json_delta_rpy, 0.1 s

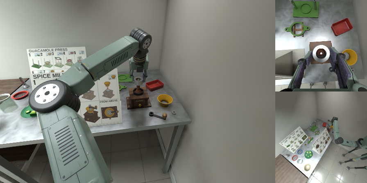R 837 -89 197, 37 -2 -93, -5 -100 0, 52. Base. Head -7 37. Camera 243 -11 542, 80 -10 -60, -12 -99 0

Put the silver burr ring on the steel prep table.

{"arm": {"position": {"x": -1.8, "y": 0.6, "z": 13.9}, "grip": 0.31}}
